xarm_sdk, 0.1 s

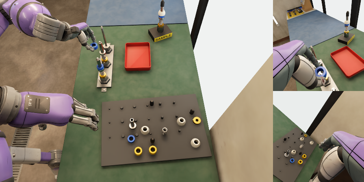R 417 -46 381, 0 0 -100, 100 0 0, 96, tips 15 -12 123, 21 106 124, 4 106 125, -13 107 122. L 463 354 213, 33 -10 -94, -28 -96 0, 13, tips 15 -28 124, 15 -68 125, 7 -45 64, -10 -42 58. Base. Camera 559 -249 806, 6 51 -86, 98 -18 -4
right.set_servo_cartesian([417.2, -46.3, 381.4, 179.9, -0.1, 90.0])
right.set_gripper_position(850)
right.move_thumb(14.9, -12.0, 123.1)
right.move_index(21.1, 105.6, 124.2)
right.move_middle(3.9, 106.3, 125.3)
right.move_ring(-12.5, 106.7, 121.6)
left.set_servo_cartesian([463.0, 353.6, 212.5, 179.7, -20.1, -16.3])
left.set_gripper_position(116)
left.move_thumb(15.2, -28.3, 124.3)
left.move_index(15.3, -68.4, 124.7)
left.move_middle(6.6, -44.5, 64.2)
left.move_ring(-9.9, -42.3, 57.5)
base.move(0.0, 0.0, 0.0)

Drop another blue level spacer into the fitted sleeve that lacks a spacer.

right.set_servo_cartesian([417.5, -46.2, 381.3, 179.9, -0.1, 90.0])
left.set_servo_cartesian([459.1, 393.2, 207.5, 180.2, -20.2, -8.4])
left.set_gripper_position(0)
left.move_thumb(15.9, -34.9, 122.9)
left.move_index(16.0, -62.2, 123.5)
left.move_middle(6.6, -44.6, 64.2)
left.move_ring(-9.8, -41.5, 58.3)
base.move(0.0, -0.1, 0.0)
